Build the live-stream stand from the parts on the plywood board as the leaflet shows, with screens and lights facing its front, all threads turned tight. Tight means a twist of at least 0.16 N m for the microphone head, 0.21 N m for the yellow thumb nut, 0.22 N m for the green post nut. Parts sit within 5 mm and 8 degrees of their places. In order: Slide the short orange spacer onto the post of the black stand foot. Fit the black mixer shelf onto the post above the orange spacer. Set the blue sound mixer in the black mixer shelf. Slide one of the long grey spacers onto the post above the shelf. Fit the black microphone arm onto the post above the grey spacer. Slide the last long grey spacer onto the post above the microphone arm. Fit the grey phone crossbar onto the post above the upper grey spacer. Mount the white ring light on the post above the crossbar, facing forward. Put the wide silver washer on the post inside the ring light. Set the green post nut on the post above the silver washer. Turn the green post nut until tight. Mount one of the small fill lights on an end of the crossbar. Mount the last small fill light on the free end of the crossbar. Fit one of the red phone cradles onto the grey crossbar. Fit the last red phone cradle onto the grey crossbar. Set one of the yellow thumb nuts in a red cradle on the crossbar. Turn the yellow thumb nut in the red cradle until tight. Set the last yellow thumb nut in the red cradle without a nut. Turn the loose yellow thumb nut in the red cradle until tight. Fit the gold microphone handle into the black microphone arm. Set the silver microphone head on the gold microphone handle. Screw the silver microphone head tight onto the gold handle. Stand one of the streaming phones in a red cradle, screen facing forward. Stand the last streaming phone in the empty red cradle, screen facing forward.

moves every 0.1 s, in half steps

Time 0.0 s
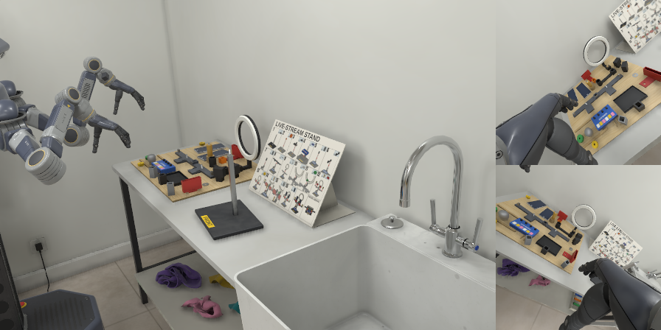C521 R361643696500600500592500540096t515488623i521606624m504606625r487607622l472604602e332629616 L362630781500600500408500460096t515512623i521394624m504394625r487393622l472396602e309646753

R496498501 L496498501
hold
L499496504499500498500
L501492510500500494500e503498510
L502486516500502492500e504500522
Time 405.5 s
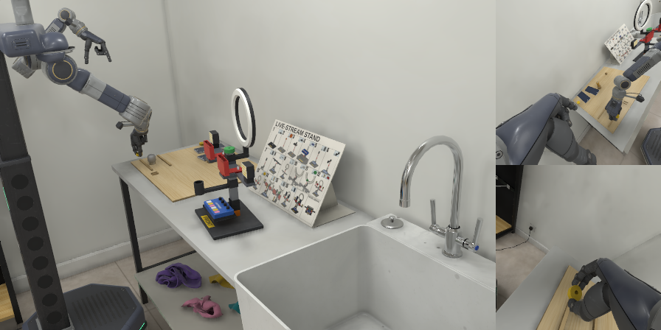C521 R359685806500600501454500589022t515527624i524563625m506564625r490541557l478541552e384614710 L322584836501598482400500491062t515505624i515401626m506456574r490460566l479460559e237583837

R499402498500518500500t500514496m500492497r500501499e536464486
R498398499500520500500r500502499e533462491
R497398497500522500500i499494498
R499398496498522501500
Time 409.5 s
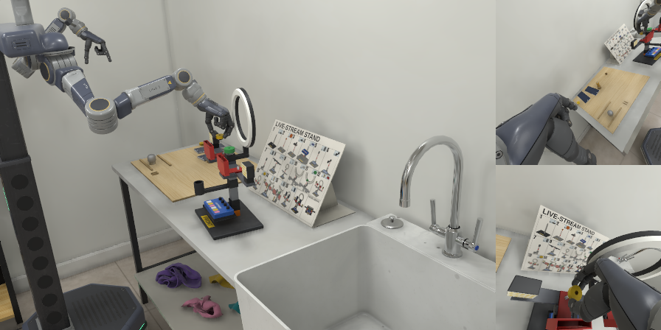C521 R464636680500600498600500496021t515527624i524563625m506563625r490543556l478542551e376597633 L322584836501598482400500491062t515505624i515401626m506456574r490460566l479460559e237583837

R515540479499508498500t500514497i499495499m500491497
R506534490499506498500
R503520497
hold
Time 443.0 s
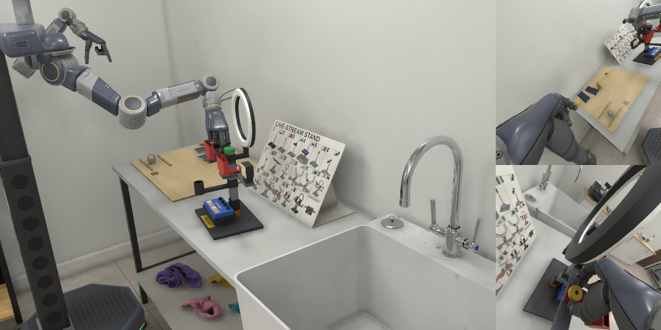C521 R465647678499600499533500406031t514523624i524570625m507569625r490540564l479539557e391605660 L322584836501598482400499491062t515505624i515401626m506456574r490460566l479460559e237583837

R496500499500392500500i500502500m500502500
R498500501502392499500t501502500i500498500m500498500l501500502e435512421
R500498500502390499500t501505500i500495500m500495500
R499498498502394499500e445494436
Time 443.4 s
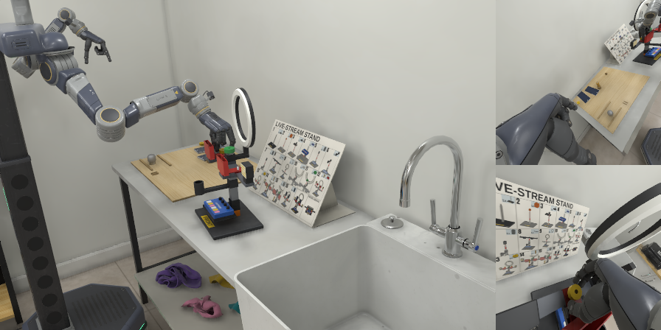C521 R465647678499600499592500461029t515524624i524569625m507569625r490540566l479539559e377608642 L322583836501598482400500491062t515505624i515401626m506456574r490460566l479460559e237583837

R499498498501430498500t500504500i500496500m500496500
R499496498501474498500t500501500i500499500m500499500
Rt500506499i499498499m499498499r500501499l500500499
R499498498500506500500t500511497i499496499m499496498r500500497l500500497
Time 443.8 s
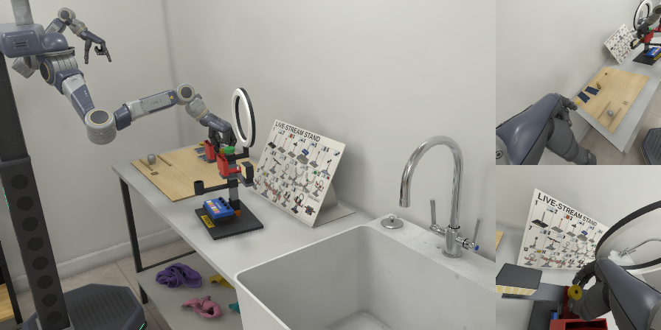C521 R465647678500600499600500492024t516527624i524566625m506566625r490540566l479539559e373607637 L322583836501598482400500491062t515505624i515401626m506456574r490460566l479460559e237583837

R499500498500538500500i499495499
R499498498500578500500t500512497i500494499m500494498r500500497e539504543
R499498498500602500500t501512497r500500497l501501498
R499498498500610500500t501513497i499494498m500493498l501501498e566492575
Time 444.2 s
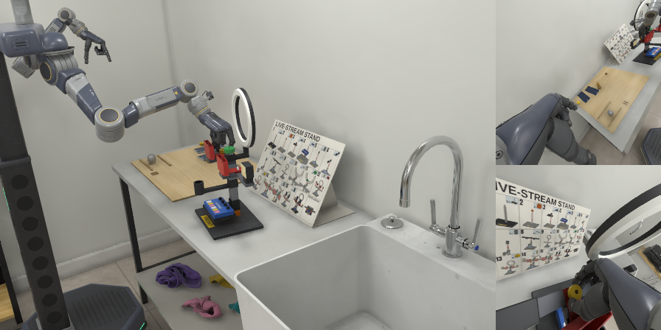C521 R465647678500600499584500445022t515528624i524564625m506566625r490540562l479540556e380608646 L322583836501598482400500491062t515505624i515401626m506456574r490460566l479460559e237583837

R499498498500612500500r500500497l501501498
R499498498500610500500t501512497i499495499l500500498
R498498499500604500500t501505499i500498500m500498500r500500499l500499500e560466591
R497498497498598501500t501500500i501501500m500501500r500500501l500500501
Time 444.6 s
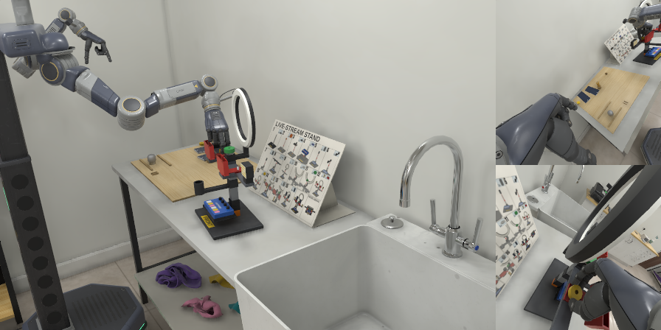C521 R465647678500600500516500401022t514528624i524564625m506565625r490540559l479540554e394603664 L322584836501598482400499491062t515505624i515401626m506456574r490460566l479460559e237583837

R497498497498574501500t500498500i500502500m500502500
R496498499500532500500t501498500i500504500m500504500
R498498499500482500500t501496500i500505500m500504500r500500501
R497500497500434500500
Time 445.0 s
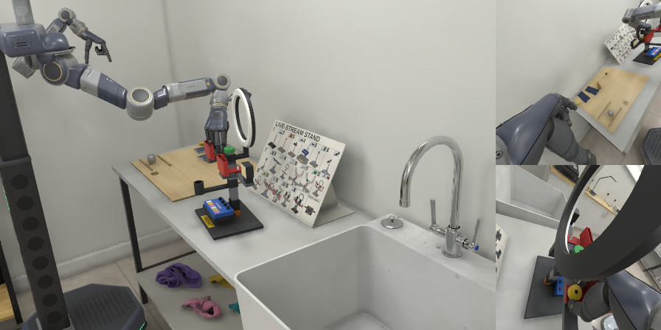C521 R465647678499600499490499400029t515525624i524568625m506569625r490540561l479540555e397600671 L322584836501598482400499491062t515505624i515401626m506456574r490460566l479460559e237583837

R497500497500406500500i500503500r500500502l500500501e454534415
R498500499500396500500i500502500m500501500r500500502l500499502
R498500499502392499500m500501500r500500502l500499503e440522411
R498500501502390499500r500500502
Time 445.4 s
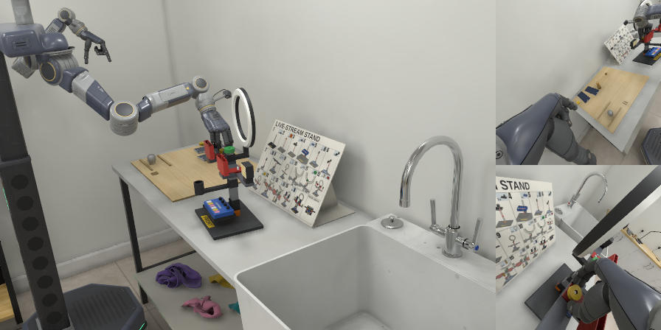C521 R465647678500600499562500422034t515522624i524571625m506571625r490540563l479540557e386607652 L322584836501598482400500491062t515505624i515401626m506456574r490460566l479460559e237583837

R498500501500390500500t500505500i500496500m500495500r500501503l500500503e436510424
R498498499500390500500m500495500
R499498498502412499500t500505500i500496500m500495500
R499498498501458498500t500501500m500499500e481492476
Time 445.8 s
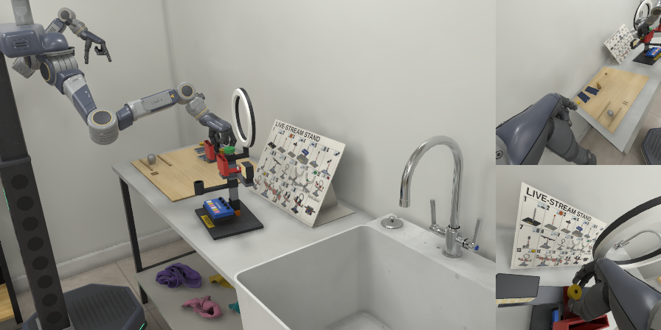C521 R465647678500600499599500488026t515527624i524568625m506567625r490541566l478539560e373608639 L322584836501598482400500491062t515505624i515401626m506456574r490460566l479460559e237583837

Rt500503499i499499500m500498499l501500499
Rt500509497i499497499m500496498r500500497l501500497
R499498498502522501500t501514496i499495498m500494497
R499498498502564501500t501513497i499495499
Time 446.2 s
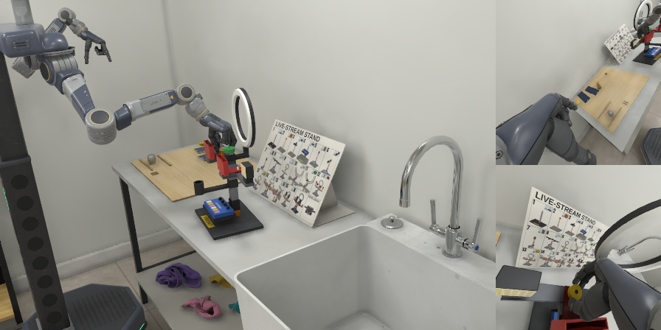C521 R465647678500600499599500486023t515528624i523566625m506566625r491541564l479540558e373607638 L322584836501598482400499491062t515505624i515401626m506456574r490460566l479460559e237583837

R499498498500596500500m500493498r499500497l500500498
R499498498498608501500l500500498e565492569
R499498498498610501500r500500497l500500498
R499498498498612501500r500500497l501501498
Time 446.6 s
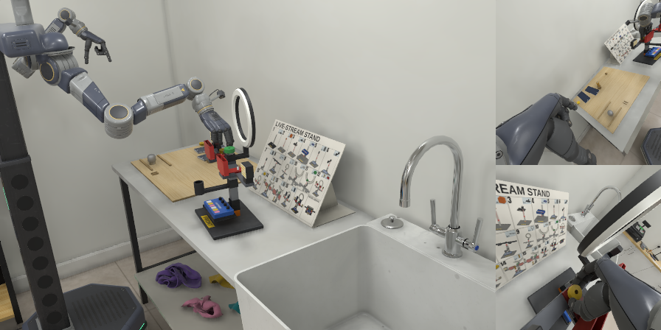C521 R465647678499600500561500421022t515528624i523565625m507566625r490540561l479540555e386607653 L322584836501598482400500491062t515505624i515401626m506456574r490460566l479460559e237583837

R499498498498608501500t501507498i500498499m500497499r500500499l500500499e563468593
R499498496498602501500t500501500i500501500m500500499r500500501l500500501
R497498497500588500500t500499500i500502500m500502500
R496498499500552500500t501498500i500504500m500503500
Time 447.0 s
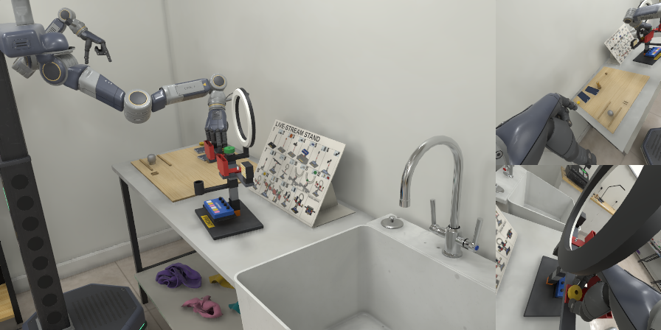C521 R465647678499600500490500401025t514526624i523566625m507567625r490540561l478540555e397600672 L322584836501598482400499491062t515505624i515401626m506456574r490460566l479460559e237583837

Rt501497500i500504500m500504500
Ri500503500
hold
R498500499500490500500
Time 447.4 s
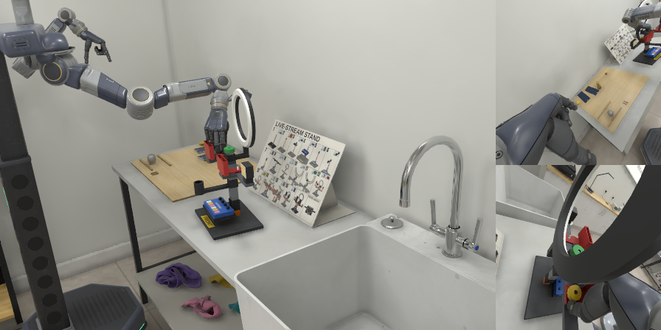C521 R465647678499600500482500402031t515524624i523570625m507571625r490540561l478540556e398599674 L322584836501598482400500491062t515505624i515401626m506456574r490460566l479460559e237583837

R499500498500454500500
R499500498500418500500e461534426
R498500499500398500500t500499500m500501500r500500502l500500501
R495500497500392500500t500498500i500501500l500500502e442528410
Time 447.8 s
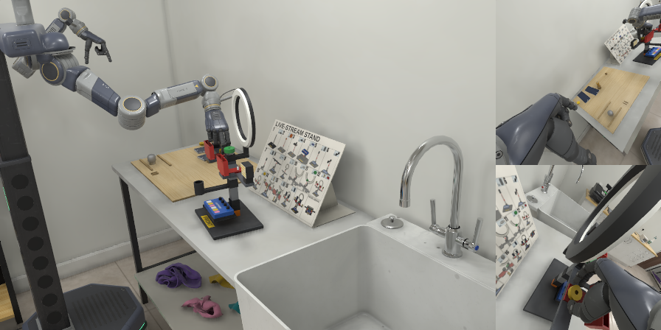C521 R465647678499600499535500406032t515524624i523570625m507571625r490540561l478540556e391605660 L322584836501598482400499491062t515505624i515401626m506456574r490460566l479460559e237583837

R498500499502392499500r500500502
R498498501502390499500t500504500i500499500m500498500r500500504l501499503e435512421
R498498501500390500500i500497500m500496500
R498498499500396500500t500505500e446496440
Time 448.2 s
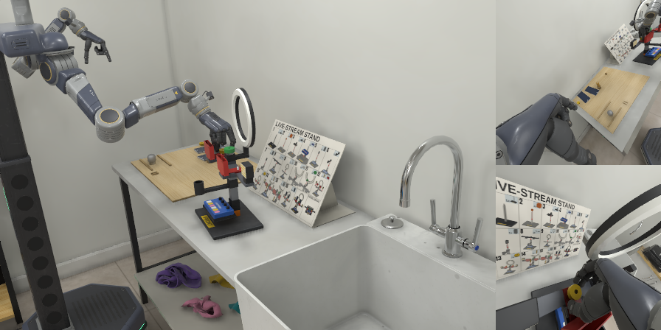C521 R465647678499600498593500464029t515525624i523570625m507570625r490540566l479539559e377608642 L322583836501598482400500491062t515505624i515401626m506456574r490460566l479460559e237583837

R499498498501434498500t500504500i500497500m500496500
Ri500497500m500501500
Rt500499500i500497500
R500500500502508499500t500502499i500501500m500499500
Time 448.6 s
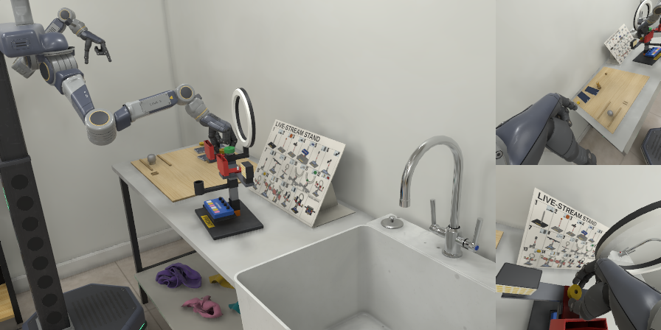C521 R465647678500600499600499492026t515527625i523567625m507569625r490540566l479539560e373608638 L322583836501598482400500491062t515505624i515401626m506456574r490460566l479460559e237583837

R499500498502542501500t501508498i500499499m499496499r500500498l500500498
R498500499501582502500i500498499r500500497e543502544
R500498500500604500500t501509498m500496499l501500497
R502496499499610498500t502509498i499496499r500500497e569490576
